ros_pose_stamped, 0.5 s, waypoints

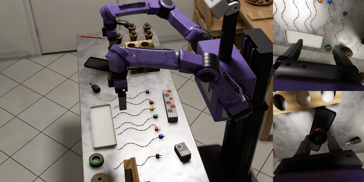R 532 -361 132, -1 0 -100, 0 100 0, 49. L 556 185 238, 0 0 -100, 0 100 0, 94. Base. Camera 657 1330 1244, -11 -76 -65, -99 17 -3
right_pose: {position: {x: 0.5322, y: -0.3615, z: 0.1319}, orientation: {x: 0.002, y: -1.000, z: 0.001, w: 0.006}}
right_gripper: {position: 0.0491}
left_pose: {position: {x: 0.5564, y: 0.1855, z: 0.2379}, orientation: {x: 0.000, y: 1.000, z: 0.000, w: 0.001}}
left_gripper: {position: 0.0940}
base: {forward: 0.0000, left: 0.0000, turn_left: 0.000}

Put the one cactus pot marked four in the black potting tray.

right_pose: {position: {x: 0.5695, y: -0.3730, z: 0.0733}, orientation: {x: 0.001, y: -1.000, z: -0.001, w: 0.000}}
right_gripper: {position: 0.0423}
left_pose: {position: {x: 0.5564, y: 0.1855, z: 0.2378}, orientation: {x: 0.000, y: 1.000, z: 0.000, w: 0.000}}
